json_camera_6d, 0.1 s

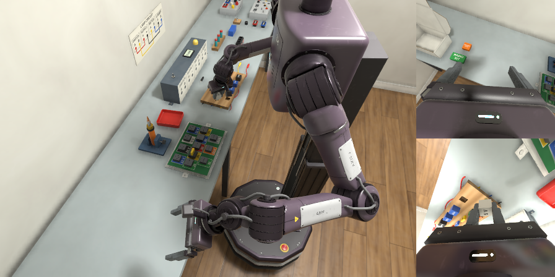R 49 -217 1404, -10 40 91, -90 35 -25, 27. L -91 253 738, -73 41 54, 3 -78 63, 110. Base. Camera 1051, -3 -63 -77
{"right": {"position": [0.049, -0.217, 1.404], "rotation": [0.416, 0.849, -0.325, -0.904, 0.347, -0.250], "gripper": 0.027}, "left": {"position": [-0.091, 0.253, 0.738], "rotation": [-0.683, -0.475, -0.554, 0.028, -0.776, 0.630], "gripper": 0.110}, "base": [0.000, 0.000, 0.000]}

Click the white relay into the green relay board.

{"right": {"position": [0.032, -0.202, 1.390], "rotation": [0.626, 0.739, -0.250, -0.763, 0.512, -0.396], "gripper": 0.016}, "left": {"position": [-0.091, 0.253, 0.738], "rotation": [-0.682, -0.475, -0.555, 0.028, -0.776, 0.630], "gripper": 0.110}, "base": [0.000, 0.000, 0.000]}
